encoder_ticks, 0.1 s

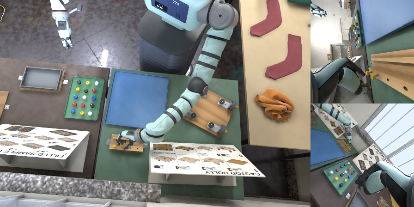R joints 47 102 -42 124 101 -37 16, 473 -297 212, 14 9 -99, 81 57 17, 0, tips 9 36 102, 19 38 104, 2 42 106. L joints 58 21 -13 54 84 -65 -86, 713 135 70, 68 -3 -73, 5 100 0, 14, tips 13 -21 104, 13 -57 106, 5 -37 62. Torso joints 208. Base. Camera 779 283 1065, -31 -12 -94, -52 85 6
2587,3211,1566,3456,3202,1632,2228,0,9,36,102,19,38,104,2,42,106,2706,2292,1900,2665,2998,1305,1073,14,13,-21,104,13,-57,106,5,-37,62,208,0,0,2048

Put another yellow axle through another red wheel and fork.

2587,3211,1566,3456,3202,1632,2228,0,9,37,102,18,37,104,3,41,105,2705,2282,1903,2638,2999,1321,1041,14,13,-21,104,12,-57,105,5,-37,62,208,0,0,2048
